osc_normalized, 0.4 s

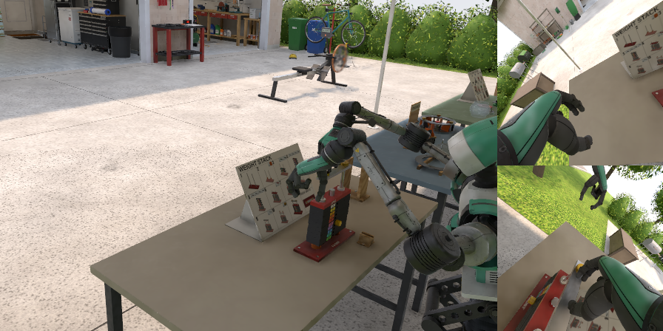R 559 -25 319, 1 1 -100, 26 97 1, 45, tips 15 16 124, 23 76 126, 6 77 125, -10 41 66, -21 39 60. L 540 338 362, 0 0 -100, -100 1 0, 48, tips 15 -15 124, 24 -78 126, 6 -78 125, -10 -41 66, -21 -39 60. Base. Camera 230 1488 907, 37 -85 -37, -91 -41 5

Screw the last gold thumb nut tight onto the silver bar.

[-0.058, 0.022, 0.003, 0.000, 0.000, 0.000, -0.02, 0.000, 0.000, 0.000, 0.006, 0.007, 0.002, 0.000, 0.000, 0.000, 0.000, 0.000, 0.000, 0.000, 0.000, 0.000, 0.000, 0.000, 0.000, 0.000, 0.000, 0.000, 0.00, 0.000, 0.000, 0.000, 0.000, 0.000, 0.000, 0.000, 0.000, 0.000, 0.000, 0.000, 0.000, 0.000, 0.000, 0.000, 0.000, 0.000, 0.000]
